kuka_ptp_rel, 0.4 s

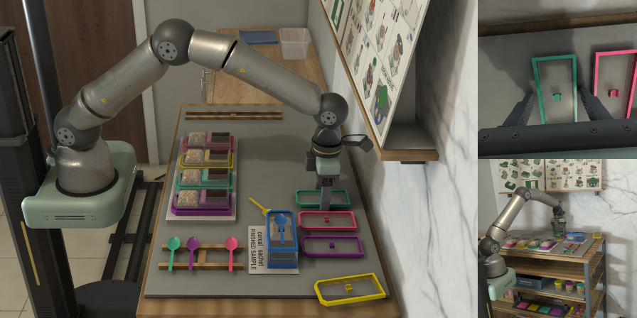R joints 18 43 4 73 -3 64 -14, 642 -169 28, 0 0 -100, 1 -100 0, 73. Torso joints 418. Base. Camera 458 -1236 799, -1 85 -53, 100 1 0

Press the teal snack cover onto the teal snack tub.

PTP_REL {A1 -0.02, A2 0.05, A3 -0.01, A4 -0.04, A5 -0.02, A6 0.01, A7 0.01}
GRIP(45.8)
